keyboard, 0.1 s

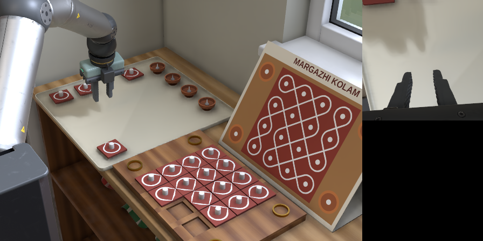R -223 770 1270, -9 98 17, 86 -1 52, 31. Camera 851, 0 56 83, 100 0 0

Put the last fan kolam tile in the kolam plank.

> a13 w25
